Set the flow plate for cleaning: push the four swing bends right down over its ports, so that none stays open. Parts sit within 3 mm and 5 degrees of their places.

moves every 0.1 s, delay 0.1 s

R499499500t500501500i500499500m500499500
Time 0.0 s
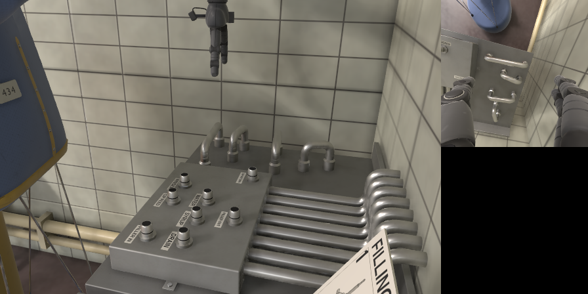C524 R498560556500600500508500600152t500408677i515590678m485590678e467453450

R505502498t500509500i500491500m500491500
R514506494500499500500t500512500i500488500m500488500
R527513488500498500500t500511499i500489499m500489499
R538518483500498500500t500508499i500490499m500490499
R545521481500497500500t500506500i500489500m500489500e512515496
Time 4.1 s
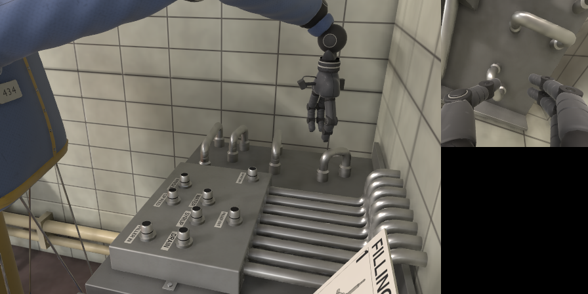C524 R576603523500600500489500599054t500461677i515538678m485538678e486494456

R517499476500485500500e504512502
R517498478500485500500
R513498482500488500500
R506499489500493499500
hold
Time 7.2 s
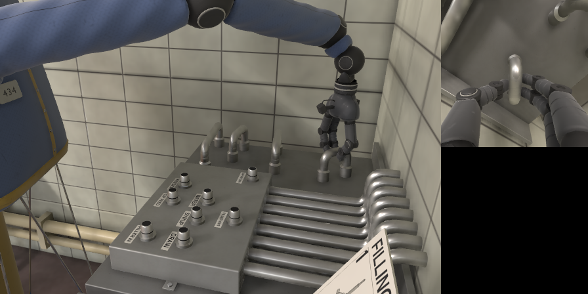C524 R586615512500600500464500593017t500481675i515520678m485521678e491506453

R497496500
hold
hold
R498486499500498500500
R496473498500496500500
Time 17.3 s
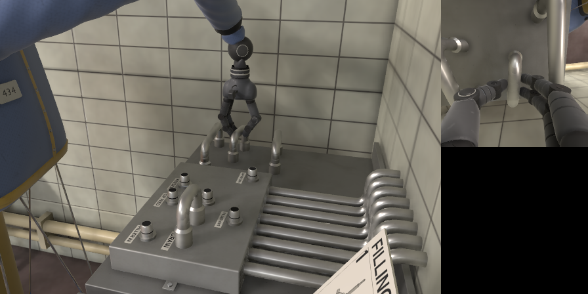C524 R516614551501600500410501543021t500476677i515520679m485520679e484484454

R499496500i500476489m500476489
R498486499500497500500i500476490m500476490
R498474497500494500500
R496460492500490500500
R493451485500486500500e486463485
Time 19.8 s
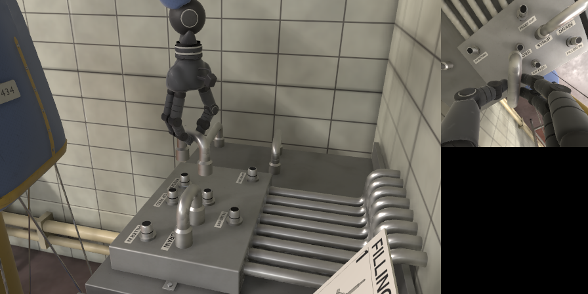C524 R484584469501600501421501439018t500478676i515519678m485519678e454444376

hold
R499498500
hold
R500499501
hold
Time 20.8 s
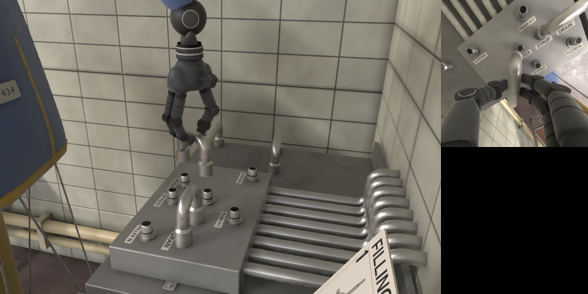C524 R485584468501600500421501439018t500478676i515519678m485519678e454444375

R502511485
R501511493
R500508499
R498508502e505505503
R498508502e505505503
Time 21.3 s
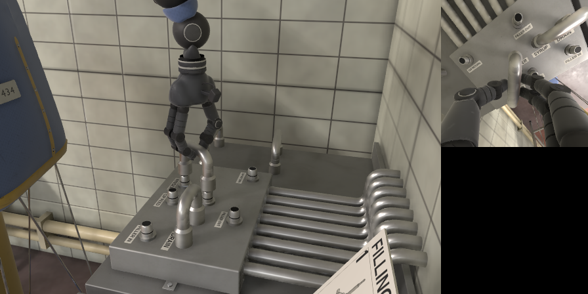C524 R487590461501600500421501439018t500478676i515519678m485519678e456448370

R499510501e507507502
R499512500e508509501
R499512500500500500500
R499509501
R499504502
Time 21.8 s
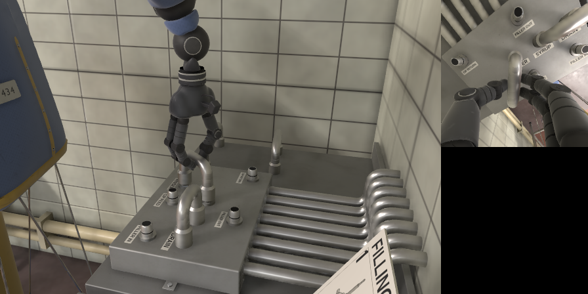C524 R486596461500600500421500439018t500478676i515519678m485519678e459451372

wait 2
R499501501t500516494i500487496m500487496
R499500501t500499500i500499500m500499500
R499498501t500498500i500501500m500501500
R499495501t500498500i500502500m500502500
R499485504500502500500t500497500i500503500m500503500
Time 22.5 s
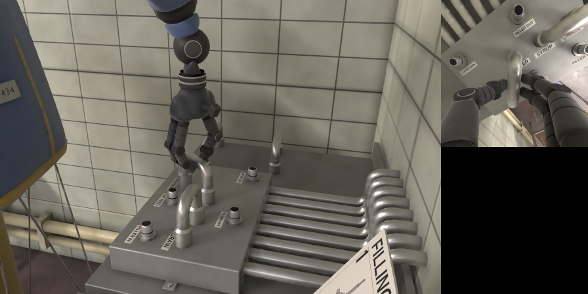C524 R486598461500600500421500439022t500476676i515520678m485520678e460452372

R499475509500505500500t500492500i500510500m500510500
R501469523500509500500t500485500i500519499m500519499e493486513
R503470536499512500500t500489501i500515500m500515500e499486526
R504478548499514500500i500508500m500508500e508492537
R504488553500514501500e514500540
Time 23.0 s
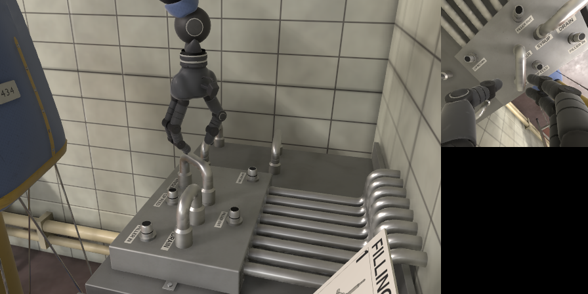C524 R487586469501600500414500448052t500463676i515537678m485537678e457446378

R504495555500514501500t500499500e517504542
R504498553500513500500e517507542
R504499554501513499500e517508543
R504499554501514499500e515509543
R504499555501514500500e514510544
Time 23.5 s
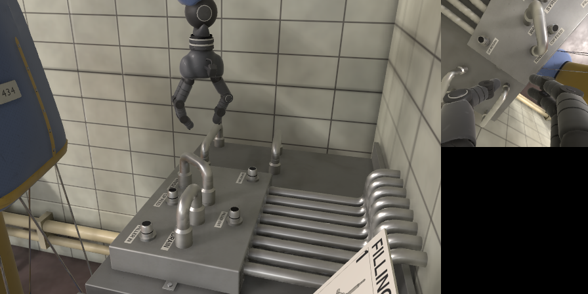C524 R490583497500600499404500471055t500461677i515538678m485538678e464447401

R504500554500513500500
R504501555500513499500
R504504554501514499500
R504509552501514500500e511519544
R504516550501513500500e510522545
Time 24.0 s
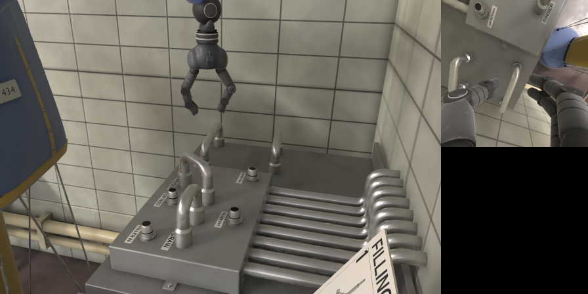C524 R492584525500600499400500496055t500461677i515538678m485538678e470453425

R503528543500513499500
R502535533500513499500
R501534519501510499500
R500526508501507499500
R499514501501504499500
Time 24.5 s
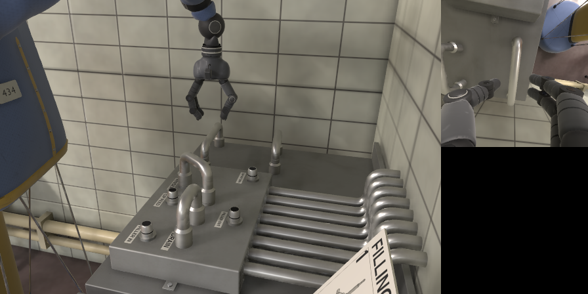C524 R494598545499600499402500518055t500461677i515538678m485538678e476466445

hold
R499499499
hold
R499501500t500504500i500496500m500496500
R500506501t500505500i500495500m500495500
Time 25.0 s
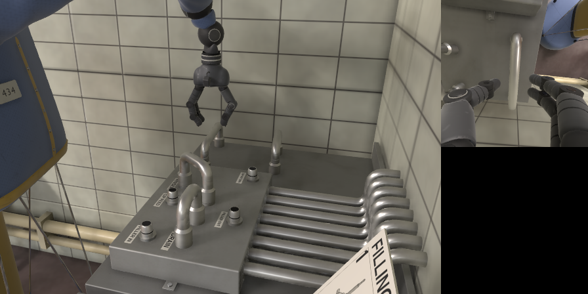C524 R494602545500600500402500522055t500461677i515538678m485538678e478469445

R501513502t500505500i500495500m500495500
R500520502t500505500i500495500m500495500e505512508
R500522501t500505500i500495500m500495500
R499519501t500505500i500495500m500495500
R499514500500500500500t500505500i500495500m500495500
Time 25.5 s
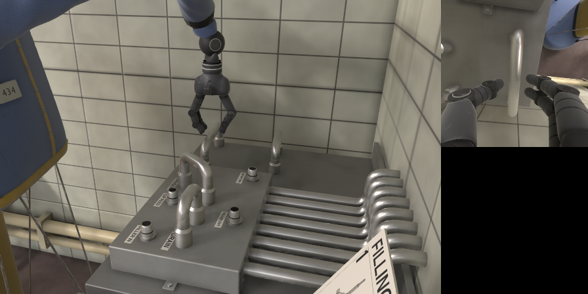C524 R494609546500600500402500522042t500467677i515532678m485532678e480473448

R499507500t500505500i500495500m500495500
R499502500t500505500i500495500m500495500
Rt500505500i500495500m500495500
Rt500505500i500495500m500495500
Rt500505500i500495500m500495500
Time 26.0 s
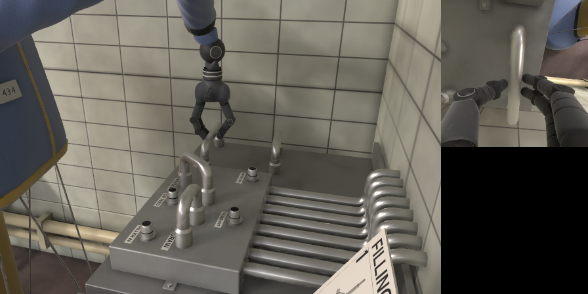C524 R494614546500600500402500522025t500476677i515524678m485524678e481476448

Rt500501500i500499500m500499500
Rt500512495i500491497m500491497
Rt500523489i500482493m500482493
Rt500531483i500475489m500475489
Rt500530485i500476490
Rt500530485
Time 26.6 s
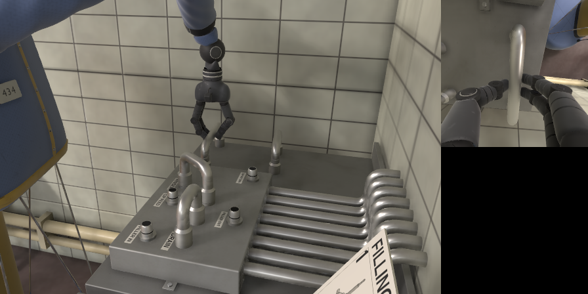C524 R495614546500600500402500522018t500480676i515520678m485520678e481476448

Ri500476490
R499497500
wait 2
R499486501
R499472500
R499457500
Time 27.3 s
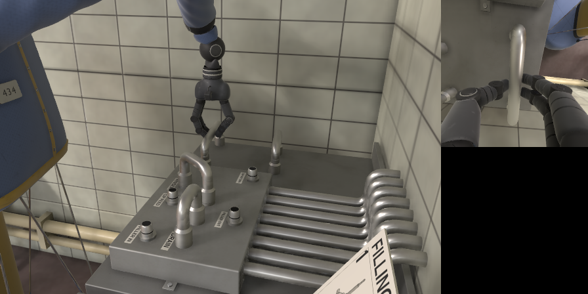C524 R495613546500600500402500522018t500480675i515521678m485521678e481475448

R498447499e485470492
R500442495500501500500e483467487
R501443489e484468483
R502447480e485471476
R504450472e486473470
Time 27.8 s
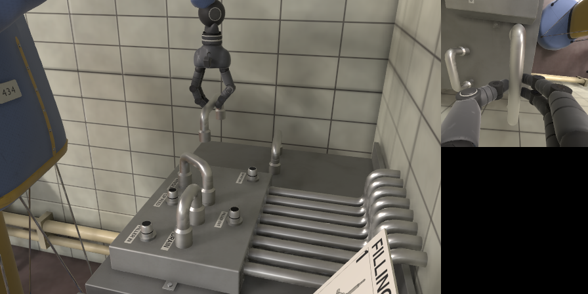C524 R495588543500600500403500523018t500480675i515520678m485521678e474460441

R505459463500501500500e488477463
R506466457e489480458
R506475450e490485455
R506482448e492490454
R507488446499501501500e493494453
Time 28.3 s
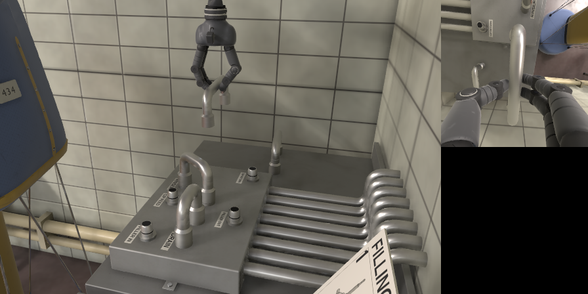C524 R498568521501600501403500523018t500480675i515521678m485521678e467448421

R508493446e493497455
R509497446499501500500e492499455
R508498446e491499455
R507499446e491500456
R507501447t500529486i500475489m500475489e490502457
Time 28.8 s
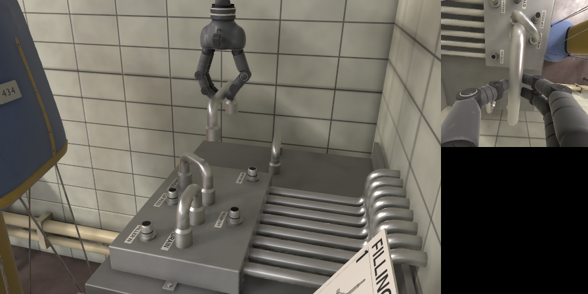C524 R503566492500600500403500525018t500480675i515521678m485520678e462446395

R507506447499501500500e491505459
R507512449e493509461
R507522455e499514466
R505530464500501500500e504518474
R503531479e508518485
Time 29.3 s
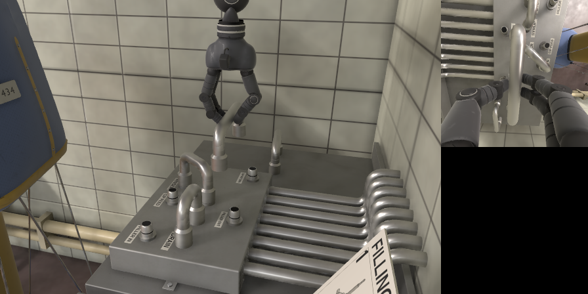C524 R507572467500600500403500525017t500480675i515520677m485520678e458449374

R500526491e510516494
R499513499499500500500e507510499
Re503504500
R498497501
hold
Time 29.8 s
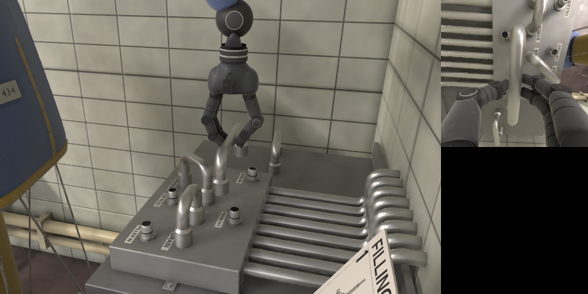C524 R508584461500600500403500526017t500480675i515520677m485520678e461455370

R499498501
hold
R500498502
R500498503
hold
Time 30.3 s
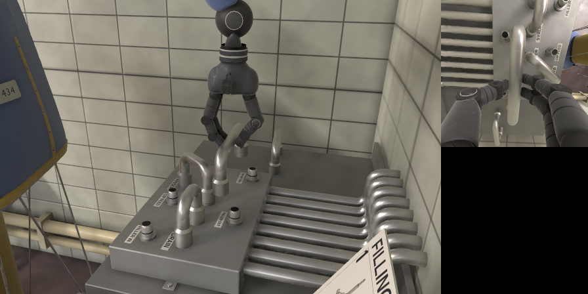C524 R508584461500600500404500526017t500480675i515520677m485520678e461455370

hold
hold
R504499497
R510500494500500501500
R515502491
R517503491501501501500
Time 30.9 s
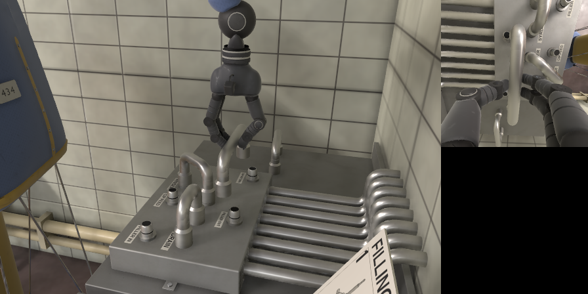C524 R510584460499600500403499526017t500480675i515520677m485520678e462456370

R513506493
R508508495500500501500e505507500
R503509498e505506502
R500507501e505506501
R499507502500500499500e505507500
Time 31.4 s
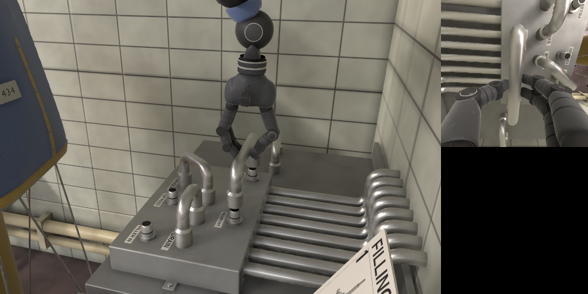C524 R516589456497600501404497526017t500480675i515520677m485520678e464460369

R499508501e505507500
R499510501e506509500
R499512501e507510500
R499513501e506510499
R499509501e505508500
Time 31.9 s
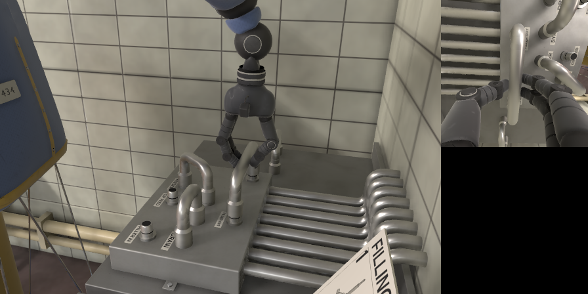C524 R516595456497600501404497526017t500480675i515520677m485520677e467463369

R498504502e503506500
Re502503500
hold
hold
R500500501t500522491i500481493m500481493
